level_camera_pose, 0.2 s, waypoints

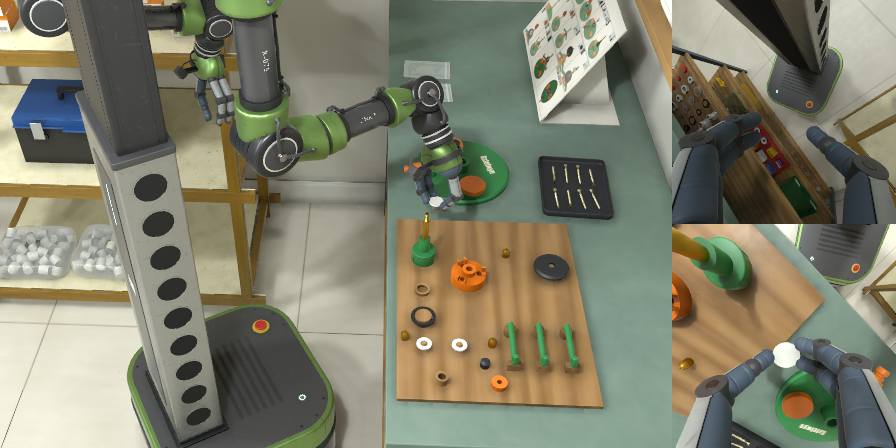R 202 1195 1320, 0 100 0, -68 0 73, 22, tips 0 -19 145, 12 20 147, -12 20 146. L -281 1157 1564, 10 92 -39, -63 36 69, 49, tips 0 34 146, 12 -32 146, -12 -33 147. Base. Camera 2118, -1 69 72, 100 1 0
R550799580500600500432500573022t500500500i500500500m500500500 L430789641510592461437536569049t500500500i500500500m500500500 B500500500

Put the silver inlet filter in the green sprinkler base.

R561794604500600500425500567007t500509497i500493498m500493498 L430789641510591461438537569050m500499500 B499500500
